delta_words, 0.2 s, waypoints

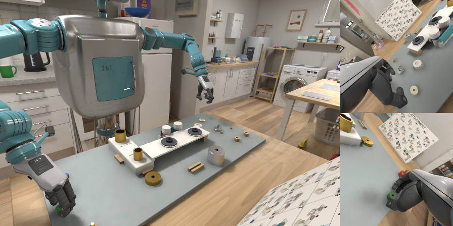R -251 397 332, 3 100 -2, 87 -3 -49, 33, tips 15 23 125, 24 71 126, 6 70 126. L 192 314 907, 0 100 -1, -50 1 86, 26, tips 16 -19 106, 16 -75 108, 6 -44 74. Base. Camera 436, 2 39 92, 100 -5 0

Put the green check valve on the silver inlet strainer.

R down 3t500499500i500500500m500500500 L right 0 open 1t500500500i500500500m500500499 B500500500
